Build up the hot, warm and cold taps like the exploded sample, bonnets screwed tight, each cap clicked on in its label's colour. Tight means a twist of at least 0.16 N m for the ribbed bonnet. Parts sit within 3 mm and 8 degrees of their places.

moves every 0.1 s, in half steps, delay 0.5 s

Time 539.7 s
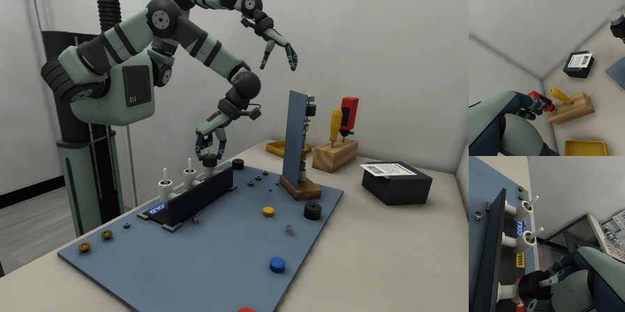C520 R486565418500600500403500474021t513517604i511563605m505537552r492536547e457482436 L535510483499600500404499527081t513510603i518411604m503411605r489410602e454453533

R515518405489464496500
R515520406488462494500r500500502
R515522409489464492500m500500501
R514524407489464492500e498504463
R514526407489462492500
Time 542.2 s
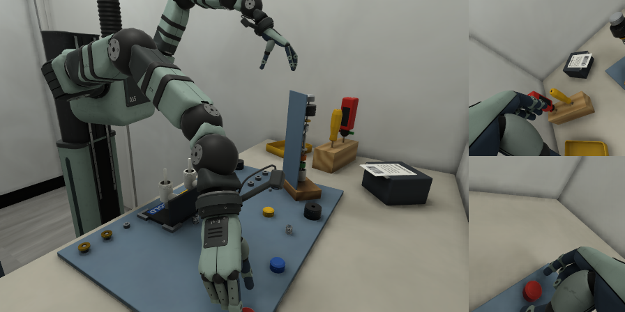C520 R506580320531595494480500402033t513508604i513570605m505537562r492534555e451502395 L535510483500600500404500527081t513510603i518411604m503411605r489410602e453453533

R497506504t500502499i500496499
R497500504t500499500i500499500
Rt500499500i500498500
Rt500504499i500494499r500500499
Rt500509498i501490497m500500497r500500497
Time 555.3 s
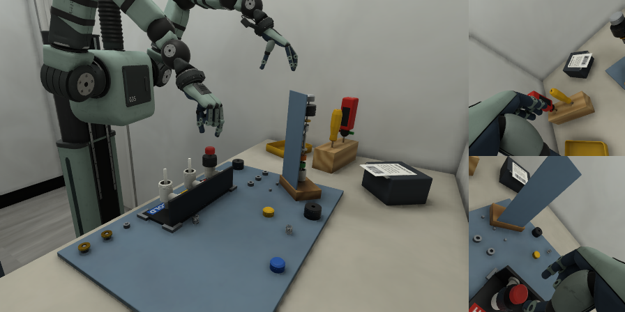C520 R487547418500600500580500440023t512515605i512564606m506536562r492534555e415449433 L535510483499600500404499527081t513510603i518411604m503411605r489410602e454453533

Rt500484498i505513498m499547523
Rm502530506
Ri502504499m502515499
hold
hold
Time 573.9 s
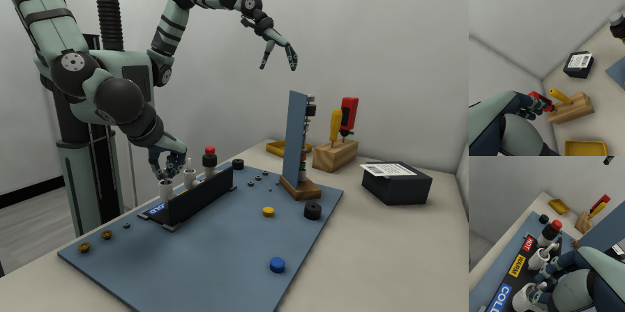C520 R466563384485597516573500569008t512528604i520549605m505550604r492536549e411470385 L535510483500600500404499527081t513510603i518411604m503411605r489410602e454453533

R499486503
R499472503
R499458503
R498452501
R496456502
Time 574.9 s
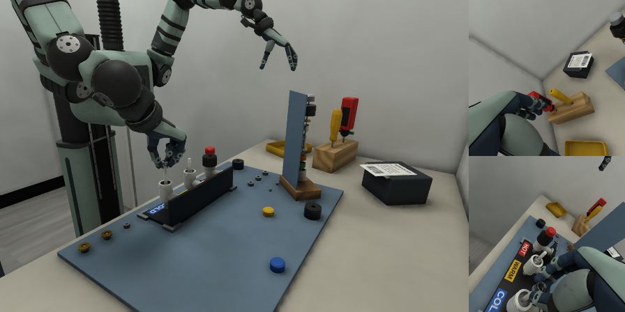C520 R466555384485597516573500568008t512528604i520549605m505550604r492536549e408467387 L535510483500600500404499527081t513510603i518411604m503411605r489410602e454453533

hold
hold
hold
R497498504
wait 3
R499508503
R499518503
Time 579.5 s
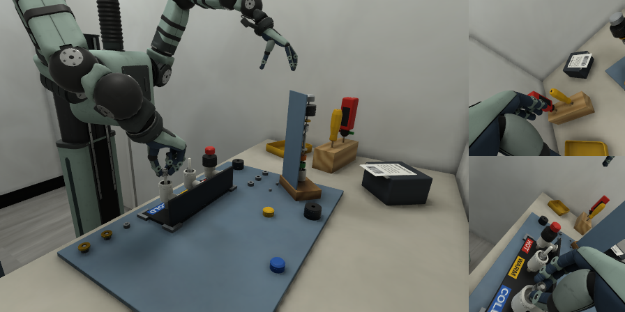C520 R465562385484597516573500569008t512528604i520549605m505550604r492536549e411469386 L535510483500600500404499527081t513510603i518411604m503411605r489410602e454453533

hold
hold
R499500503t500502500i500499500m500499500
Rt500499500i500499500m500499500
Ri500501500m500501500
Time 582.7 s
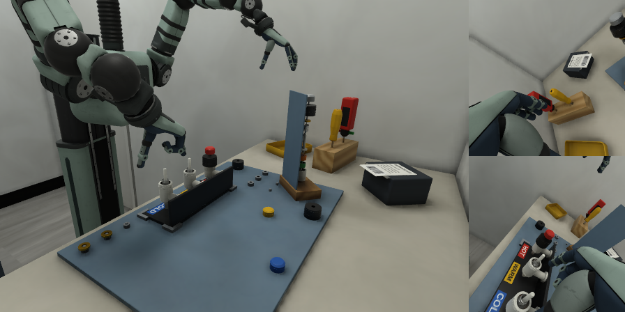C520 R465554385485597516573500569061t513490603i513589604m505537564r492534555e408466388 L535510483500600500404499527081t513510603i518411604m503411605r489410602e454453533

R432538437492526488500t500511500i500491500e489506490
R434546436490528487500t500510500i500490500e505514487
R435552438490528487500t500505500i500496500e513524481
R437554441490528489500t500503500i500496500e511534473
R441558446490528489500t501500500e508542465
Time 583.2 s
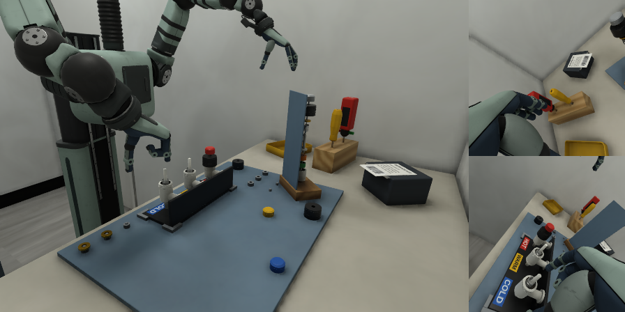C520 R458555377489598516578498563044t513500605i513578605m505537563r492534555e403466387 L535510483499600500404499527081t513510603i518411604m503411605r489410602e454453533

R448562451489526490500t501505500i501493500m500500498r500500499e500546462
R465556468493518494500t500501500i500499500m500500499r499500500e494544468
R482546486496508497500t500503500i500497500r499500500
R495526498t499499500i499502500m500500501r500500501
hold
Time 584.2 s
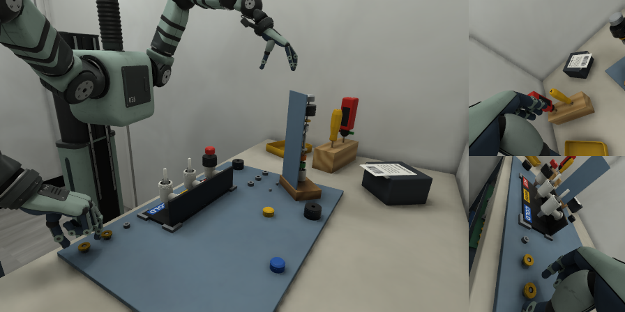C520 R435580352508600503595491531025t513513605i513565605m505537562r491534555e402481375 L535510483500600500404499527081t513510603i518411604m503411605r489410602e454453533

R500516504t500511500i500489500
R499514503t500502500i500497500
Rt501507498i501493498m500500498r500500498
Rt500501500i500497500m501500500r500500499
Rt500504500i500497500m500500501
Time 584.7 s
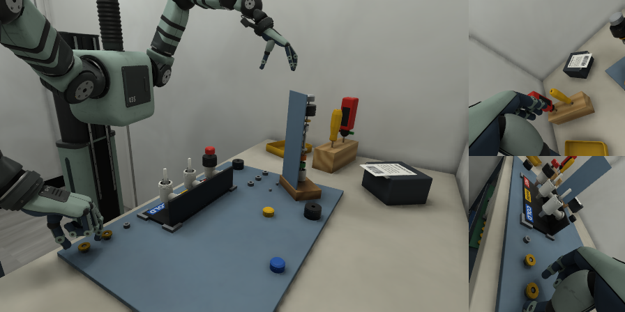C520 R435582353508600503595491531021t512516605i513562605m505537562r492534556e402481375 L535510483500600500404499527081t513510603i518411604m503411605r489410602e454453533

Rt500501500i500499500m500500501
Rt501505498i501495498m500500498r500500499
Rr500500497
Rt500507498i500494498m500500497
Rt500507499i500494499m500500497
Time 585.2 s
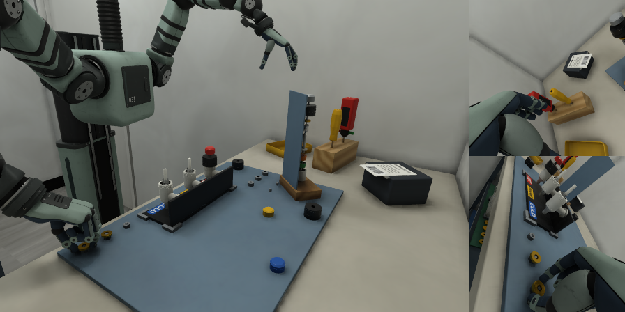C520 R435584353508600503595491531009t513523604i513554605m506537562r492534555e402483374 L535510483500600500404499527081t513510603i518411604m503411605r489410602e454453533

Rr500500498
R499496503m500500497r500500498
R499480503
R500458504m500500497r500501498
R506434513500506500500
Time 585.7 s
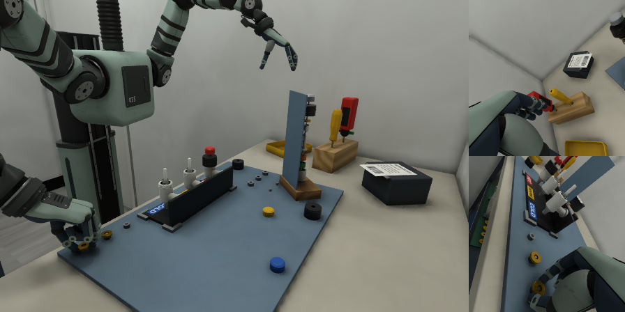C520 R435584353508600503595491531008t513525604i513553605m505537560r492534552e402483374 L535510483500600500404499527081t513510603i518411604m503411605r489410602e454453533

R516420524500514500500e522438547
R530422541500520500500e542436562
R544432556500524500500
R553446566501528502500
R556458571500528500500
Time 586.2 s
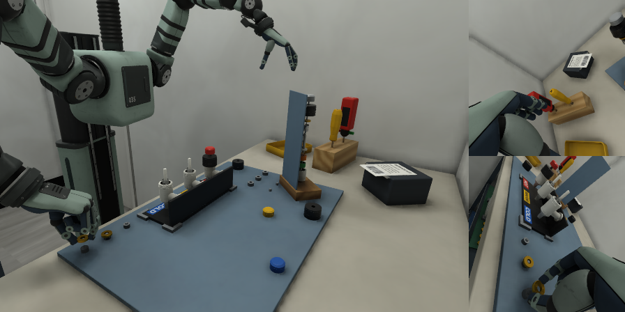C520 R435578353508600503595491531007t513525604i513553605m506537556r492534549e402480376 L535510483500600500404499527081t513510603i518411604m503411605r489410602e454453533

R559466574502526499500
R561470573502526499500
R562474575500528500500
R561478577500528500500
R561482577500526500500
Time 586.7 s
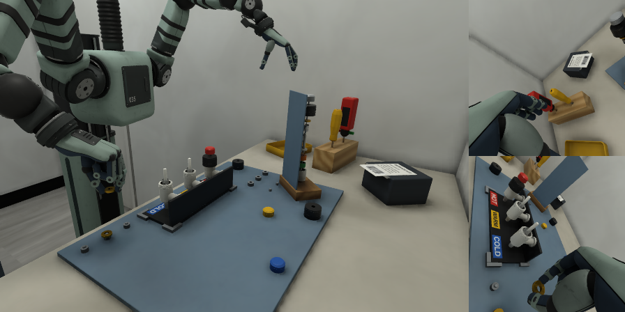C520 R446560366508600501599492509007t513525604i513553605m506537555r492535549e411462394 L535510483499600500404499527081t513510603i518411604m503411605r489410602e454453533

R560486576500526500500
R551492566500520500500
R543498553500512500500e519512582
R527504534e505504539
R513504518e500502513
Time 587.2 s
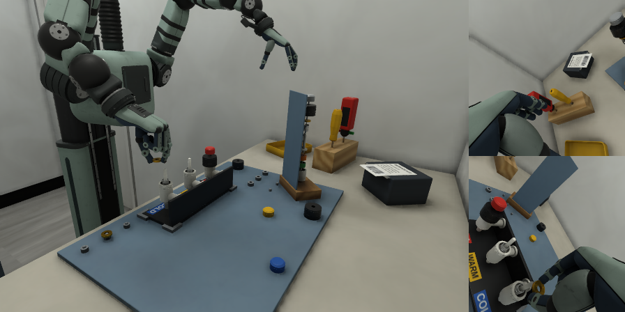C520 R465553389509600498598491481007t513525604i513553605m506537555r492535549e425453428 L535510483499600500404499527081t513510603i518411604m503411605r489410602e454453533

R503504507e501500502
Re502500499
hold
hold
hold
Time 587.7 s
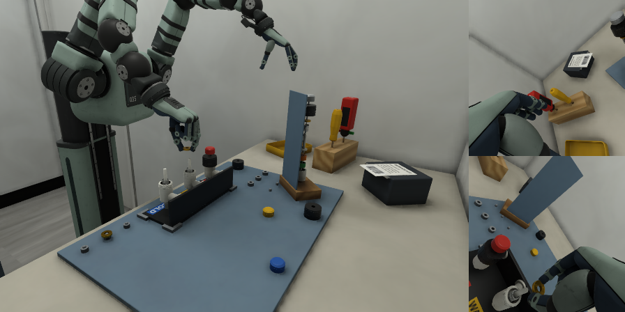C520 R475553401508600498595491472007t513525604i513553605m506537555r492535549e430456446 L535510484499600500404499527081t513510603i518411604m503411605r489410602e454453533

hold
R499498498
R498498496
hold
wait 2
R499510503e506502493
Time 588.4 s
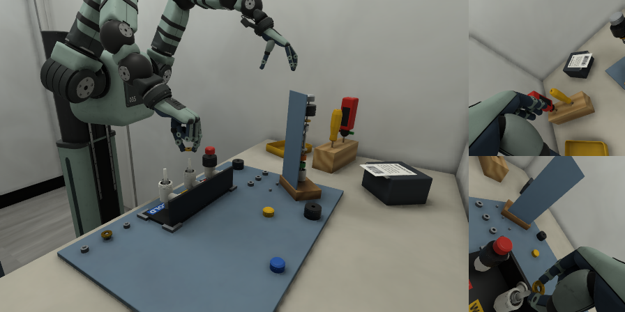C520 R476553401509600498596491472007t513525604i513553605m506537555r492535549e429456446 L535510483499600500404499527081t513510603i518411604m503411605r489410602e454453533

R499520503e509502482
R498522501e509502478
R498518501e508502479
R498520501e511506481
R498524501e518510483
R498524501e521512483
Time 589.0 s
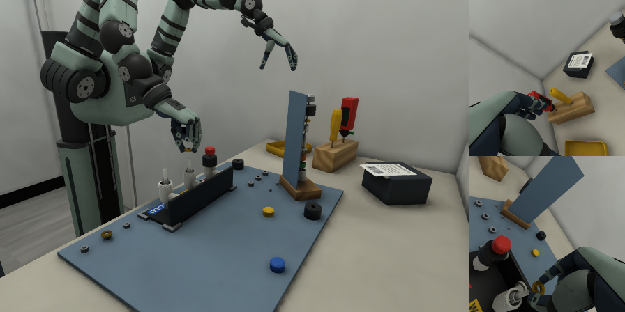C520 R476554401509600498596491472007t513525604i513553605m506537555r492535549e430456445 L535510483499600500404499527081t513510603i518411604m503411605r489410602e454453533

R498522501e520512486
R498516501e515510490
R498508501e509506496
Re504502500
hold
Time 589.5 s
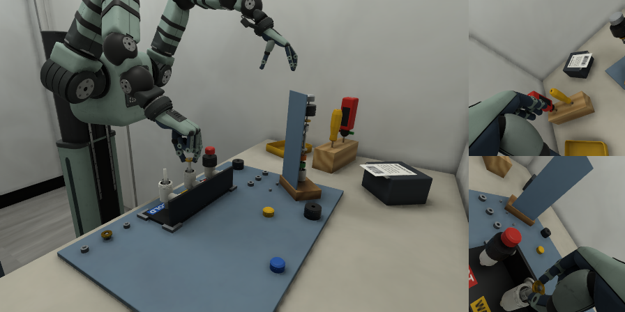C520 R476560401509600498596491472007t513525604i513553605m506537555r492535549e432457440 L535510483499600500404499527081t513510603i518411604m503411605r489410602e454453533

hold
hold
R498500501t500503499i501497499
Rt500499500i500499500
R498500501i500501500
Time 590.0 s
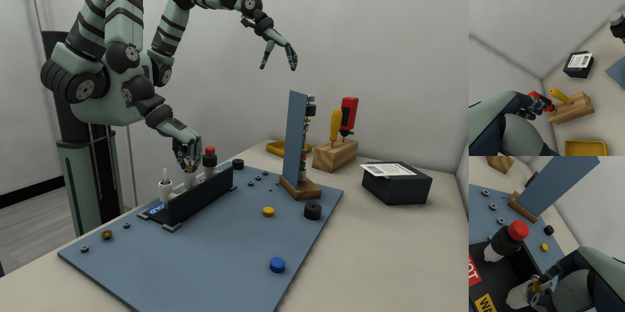C520 R476564401509600498596491472007t513525604i513553605m506537555r492535549e435459437 L535510483499600500404499527081t513510603i518411604m503411605r489410602e454453533

hold
Rt500499500i500501500
R498496501i500501500
R496480502t500495500i500505500
R498462505t500492500i500509500m500500504r500499503
R508450521498498501500t501489500i500511500r500499505e456472534
R519448540499494503500t501488500i500512500m500500505e445468533
R532468558501482502500t500490500i500510500m500500504r500500504e460480519
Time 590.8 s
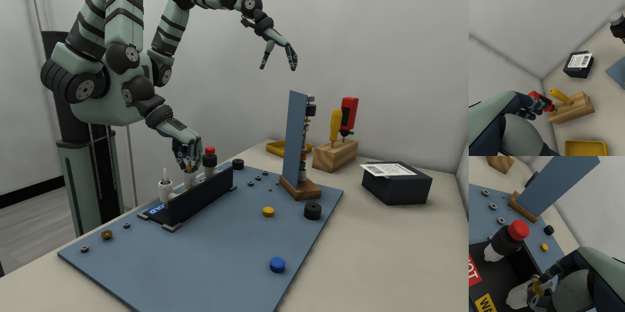C520 R476564401509600498596491472010t512523604i513555605m506537555r492535549e436459437 L535510483499600500404499527081t513510603i518411604m503411605r489410602e454453533

R540492572501472502500e483494497
R545508576500466504500m500500502e503502492
R543516577500466504500e515504484
R541522578499466503500e525510482
R540522576501466502500e531514477
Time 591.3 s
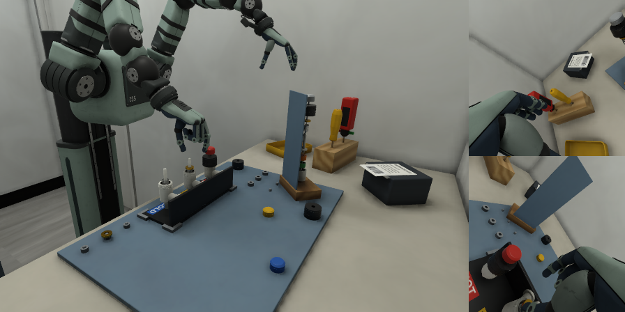C520 R479554407508600498597492476029t513510604i513568606m506537560r492534553e426453444 L535510484500600500404500527081t513510603i518411604m503411605r489410602e454453533

R540526576500466504500e537520485
R540528574499466503500e541526485
R540532574499466503500e545530483
R538536571499466503500
R534544563499468503500e556542496
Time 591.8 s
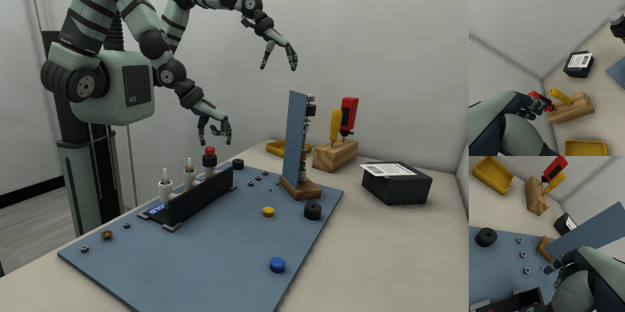C520 R491558428505600500600495507036t512506604i513573605m506537562r492534555e426453442 L535510483499600500404499527081t513510603i518411604m503411605r489410602e454453533

R528550555499472503500e554546483
R517548536500484500500e543542484
R508540516
R501522506
R498506501500500500500
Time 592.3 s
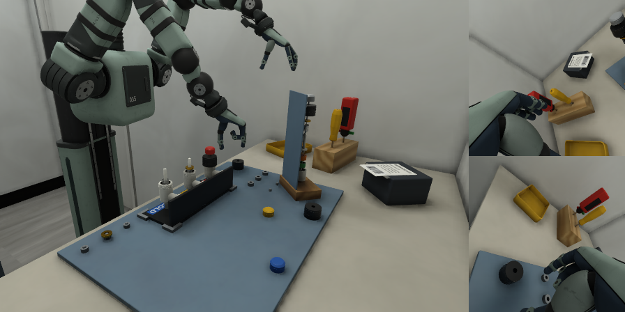C520 R502567448501600500592499538036t512506604i513573605m506537562r492534555e437460439 L535510483500600500404499527081t513510603i518411604m503411605r489410602e454453533

hold
hold
R498510501t500503500i500499500
R497520504t500506500i500495500
R498522501t500509500i500492500
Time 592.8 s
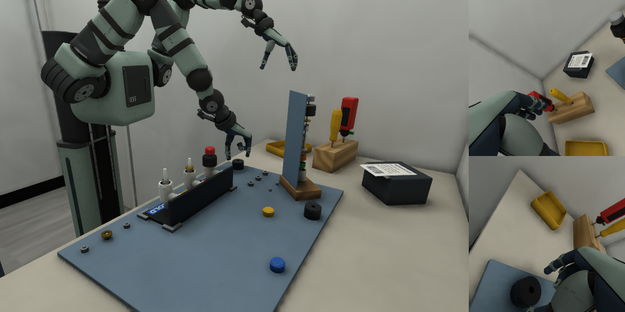C520 R505577455500600500588500547036t512506604i513573605m506537562r492534555e447469437 L535510483499600500404499527081t513510603i518411604m503411605r489410602e453453533

R498518501t500505500i500490500
Rt500503500i500495500
Rt500503500i500496500
R497498499t500503500
Rt500499500
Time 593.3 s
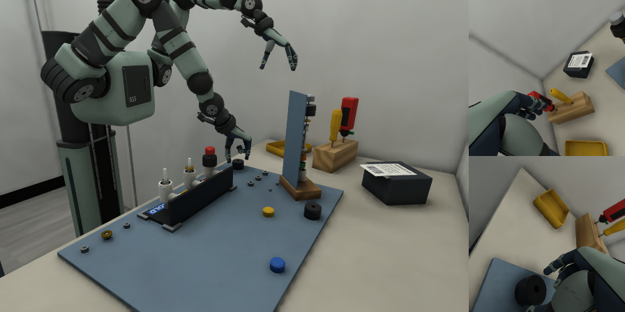C520 R505580456500600500588500547031t512510604i513570606m506537562r492534555e449471437 L535510484499600500404499527081t513510603i518411604m503411605r489410602e454453533

Rt500504500i500494499
Rt501509499i501490498m500500497r500500498
Rt501512498i501488497
R498496501i501490498r500500497
R498476501m500500497
R497452499500498500500t500509499r500500498
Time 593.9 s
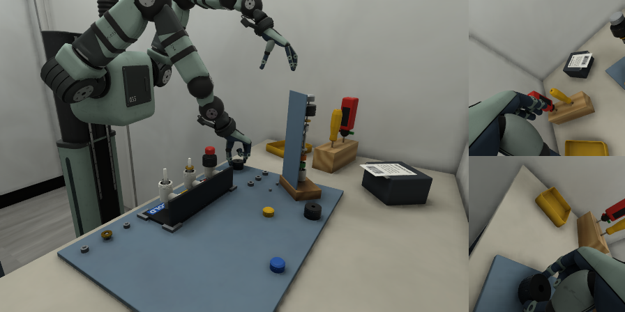C520 R505582456500600500588500547022t512514605i513562606m506537562r492534555e450472437 L535510484500600500404499527081t513510603i518411604m503411605r489410602e453453533

R496430497500492500500t500507499i501492499m500500497r500500498
R494416496500486500500t500506499i501493499m500500497r500500498
R492412493500476500500t500505499i501495499r500501498
R492418488500466500500t500503499i500496499m499500500r500501499
R490422485500462500500t500503500i500497500m500500502r500501501
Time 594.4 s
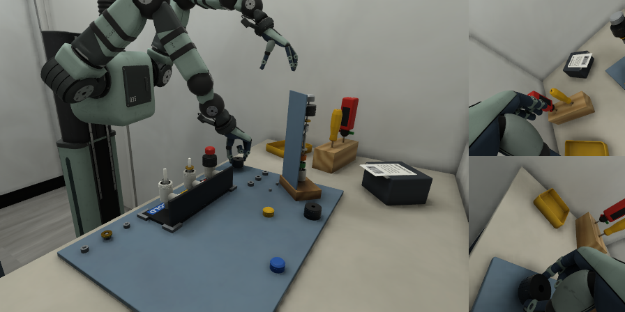C520 R505579456500600500588500547019t513516604i512560605m506537558r492534552e449471437 L535510483499600500404499527081t513510603i518411604m503411605r489410602e454453533

R489424481500462500500m500500503r500500502
R484426475500462500500t500507499i501493499m500500502r500500501
R481430469500462500500t500506499i501494499m500501500
R477436460500462500500
R472442456501462502500t500504500i500495499
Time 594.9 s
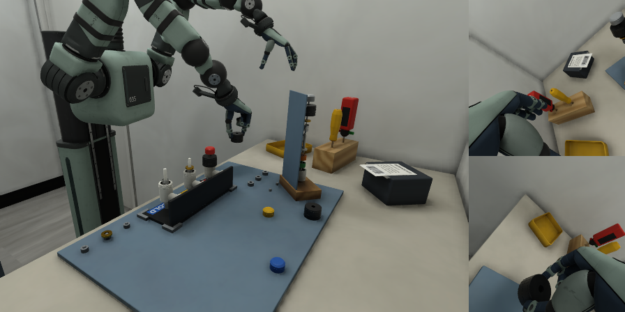C520 R504557453500600500576500565021t512515604i512560605m505537555r492535550e437460433 L535510484500600500404500527081t513510603i518411604m503411605r489410602e454453533

R470448450501462502500i500496499m500499501r500500501
R467454445498462501500t500503500m500499502
R465462441498462501500i500497500m500499503r500499502
R463468440500462500500
R461476437501464502500
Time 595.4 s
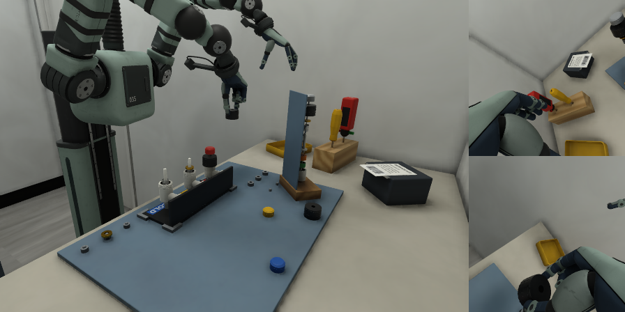C520 R500538445501600500548500588021t512515604i513560606m505537557r492535551e429456423 L535510483500600500404499527081t513510603i518411604m503411605r489410602e454453533

R460484435499464503500i501497499m500500501r500500501
R460492435498462501500
R460502435500462500500r500500501
R461516437500462500500t500503500m500500501
R465530441499462503500
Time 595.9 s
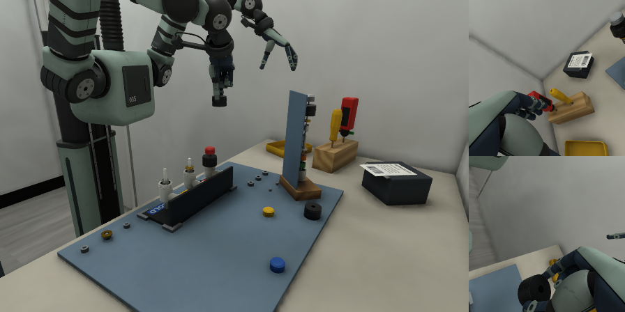C520 R491527429501600500514500599021t512515605i512560606m505536559r492534553e425458411 L535510483499600500404499527081t513510603i518411604m503411605r489410602e454453533

R471544452499464503500t501504499i500496499
R476558463498464501500m500501499r500500499
R482570475498468501500i500496500
R489576485500474500500t501508499i501493499
R495568494500484500500t500512498i501489498m500500497r500500498
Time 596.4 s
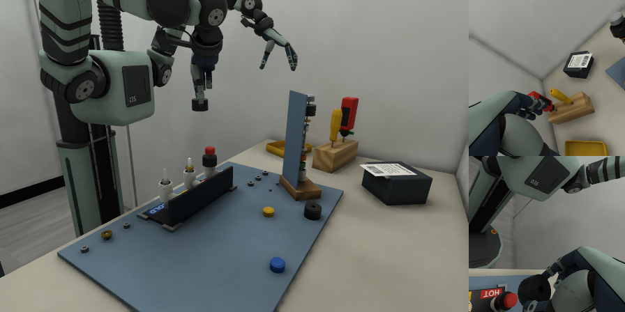C520 R480529409500600500474500597021t512515605i513560605m505536561r492534554e424466396 L535510483500600500404500527081t513510603i518411604m503411605r489410602e454453533

R497552499t500511499e532512520
R496526502t500508499i501492498r500500498
Rt500506499i501494499m500500498r500500498
Rt501505499i501495499r500501499
Rt500504500i500496500m499500500
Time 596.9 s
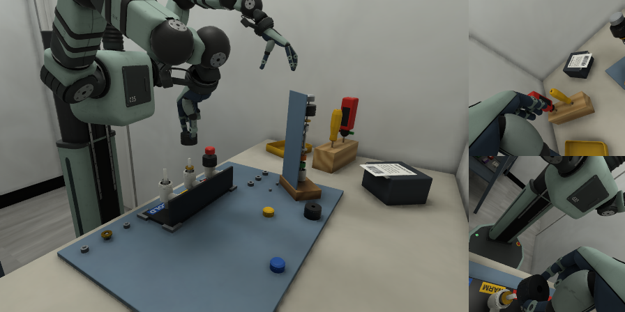C520 R476546402500600500451500587020t513516604i513560605m505537560r492534553e433471398 L535510483500600500404499527081t513510603i518411604m503411605r489410602e454453533

R499500503m500500502r500500501
Rt500503500i500497500r500500502
R497506504m500500503
R498518505r500500502
R498524505m500500502
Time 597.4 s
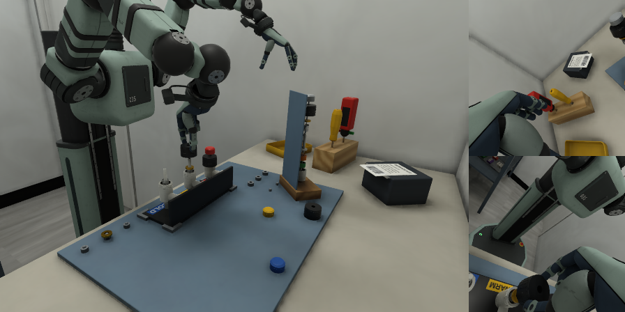C520 R476551401500600500450500586020t512515604i513560605m506537556r492534550e437472401 L535510483500600500404500527081t513510603i518411604m503411605r489410602e453453533

R497522504
R497518504m500500501r500500501
R499514503t500502499m500500501
R498512501
R496514502m500500501
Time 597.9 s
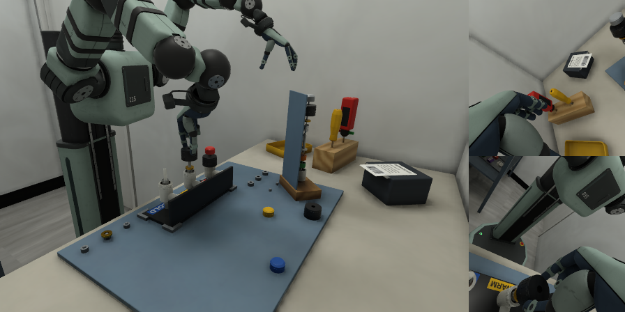C520 R476554402500600500450500587021t512515605i512560606m505537559r492534553e438473402 L535510483500600500404499527081t513510603i518411604m503411605r489410602e454453533

R497514504
R497514504
R498512501r500500501
R498508501
hold
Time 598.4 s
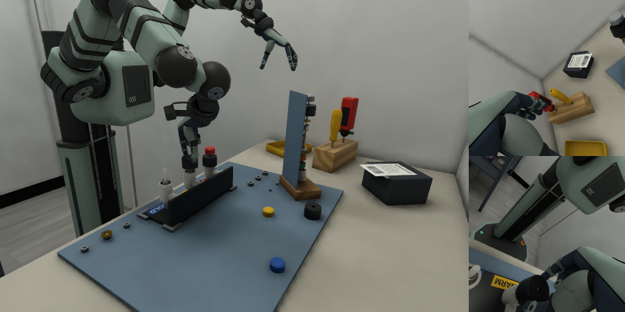C520 R476560402500600500450500587021t512515604i512560606m505536561r492534554e442475404 L535510483500600500404499527081t513510603i518411604m503411605r489410602e454453533

hold
Rt500502500
hold
hold
hold
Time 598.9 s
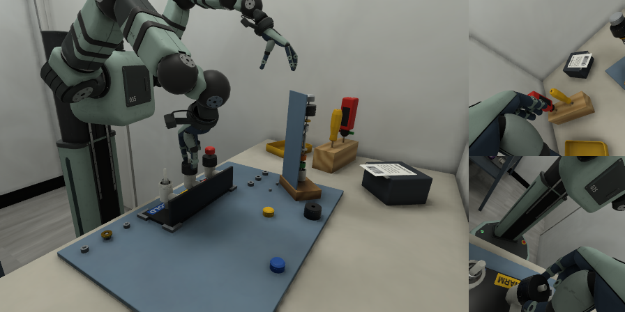C520 R476563402500600500450500587021t512515604i512560606m505536561r492534555e443477405 L535510483500600500404499527081t513510603i518411604m503411605r489410602e453453533

R498502501i500498499
R499504498500508500500t500501500i500499500
R497502499500546500500t500499500i500499500
R498500501502588499500t501501500i501496499m500500501r500499501
R498498501502604499500t501506499i501491498r500499500
R498498501500608500500t501508499i501490498m500500497r500500498
R499498503500608500500m500500497
R499498503499608498500r500500497
R500498500499608498500m500500497
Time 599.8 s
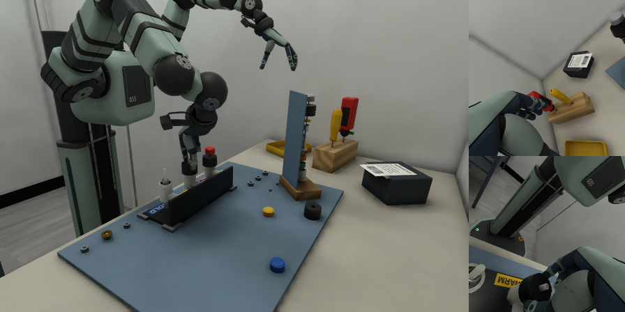C520 R476563402500600500463500593021t512515604i512562606m505536561r492534555e442476404 L535510483499600500404499527081t513510603i518411604m503411605r489410602e454453533

R500498500500608500500r500500498
R500498500500608500500m500500497r500500498
R498498501500606500500
R498498501498602501500m500501498r500501498
R498498501498596501500
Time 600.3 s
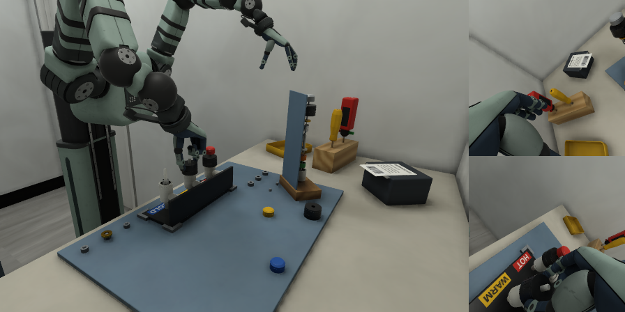C520 R476563401500600500568500573019t512516604i513561605m505536559r492534552e427461407 L535510483499600500404499527081t513510603i518411604m503411605r489410602e454453533

R498500501498592501500e532504624
R498500501500592500500e517508602
R498500501500594500500e509510571
R497500499498598501500e512512539
R497498499498602501500e520512504
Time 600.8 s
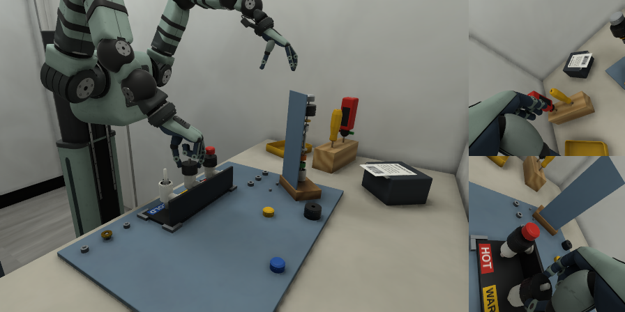C520 R476563401500600500599500484019t513517604i513561606m505537555r492534549e428454430 L535510483499600500404499527081t513510603i518411604m503411605r489410602e454453533

R498498501500608500500e531516468
R498500501500610500500e543526446
R497500499500610500500
R498498501500610500500
R498498501498608501500
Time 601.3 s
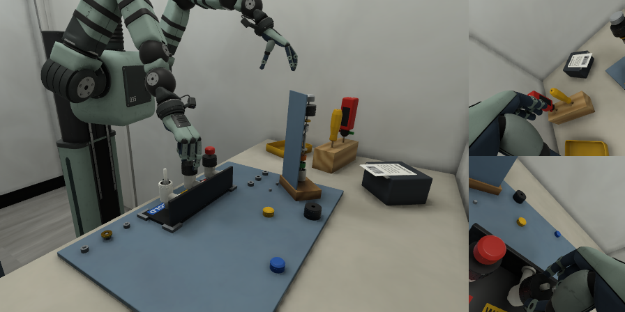C520 R476563401500600500558500419020t513517604i513561606m505537554r492535549e430456446 L535510484499600500404499527081t513510603i518411604m503411605r489410602e454453533

R498500501500608500500
R496500502502608499500
R496498502503596501500
R498498501501558502500
hold
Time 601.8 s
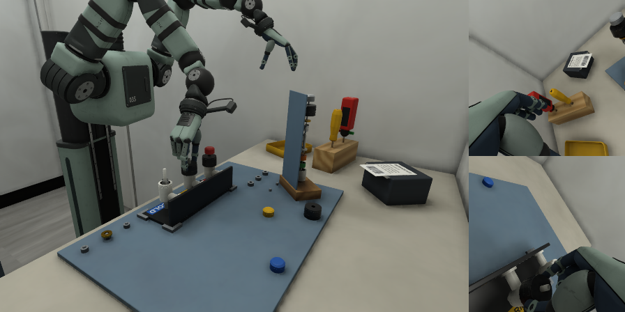C520 R476563401500600500451500413020t512516604i513560605m505537554r492535549e443465437 L535510483500600500404500527081t513510603i518411604m503411605r489410602e453453533

hold
hold
Rt501505500i500494499r500501499
R498496501t500501500i500498500r500500499
Rt499500500i500501500r500499500
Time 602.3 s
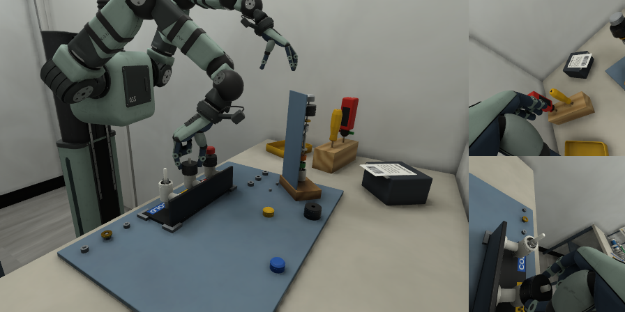C520 R476564400500600500404500471020t512516604i513560605m505537554r492535549e449473427 L535510483500600500404499527081t513510603i518411604m503411605r489410602e453453533

Rt500499500r500499501
Ri500501500r500500501
R498498501500494500500t500499500
R498498501500454500500t500496500i500503500
R498498501499414498500i500504500
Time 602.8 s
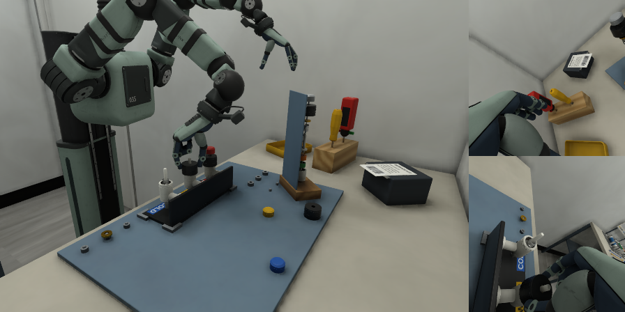C520 R476564401500600500404500471021t512516604i512561606m505537554r492535548e449473427 L535510483499600500404499527081t513510603i518411604m503411605r489410602e453453533

R497498504499396498500t500498500i500503500
R497498504500392500500i500502500m500499504r500499503
R496498502500392500500t501500500m500500505r500499504
R497500499499392498500m500500505r500499505
R499500498499392498500m500500504
